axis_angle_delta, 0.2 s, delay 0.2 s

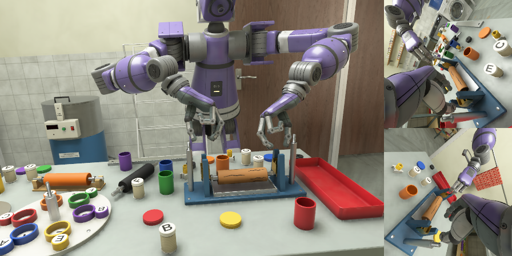R 526 -109 975, 44 -1 -90, 1 100 -1, 36, tips 15 21 124, 24 72 126, 6 72 125, -10 40 66. L 525 100 939, 44 2 -90, 0 100 2, 31, tips 15 -24 124, 24 -69 126, 7 -69 125, -10 -40 66. Base. Camera 1190 -167 1190, -96 4 -28, 6 100 -5

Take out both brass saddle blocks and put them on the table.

right position: 0.0 0.0 -4.4; rotation: -0.45 -0.89 0.00 0.5; gripper: 2.2; thumb: 0.0 0.5 0.0; index: 0.0 -0.4 0.0; middle: 0.0 -0.3 0.0; ring: 0.0 -0.1 0.0
left position: 0.1 0.0 -3.0; gripper: 3.1; thumb: 0.0 0.0 0.0; ring: 0.0 0.0 0.0
base: 0.0 0.0 0.0
